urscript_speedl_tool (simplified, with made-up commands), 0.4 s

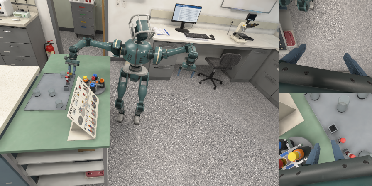R -515 872 1196, -7 90 -43, -98 1 18, 33. L 514 749 1163, 0 100 0, 99 0 -10, 110. Base. Camera 1034, 9 65 75, 99 -13 0

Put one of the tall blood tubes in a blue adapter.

right: speedl(in_tool([-0.004, 0.128, 0.051, -0.10, 0.01, 0.20]), a=5)
right: rq_move(178)
left: speedl(in_tool([0.000, 0.000, 0.000, 0.00, 0.00, 0.00]), a=5)
left: rq_move(0)
set_base([0.000, 0.000, 0.000])
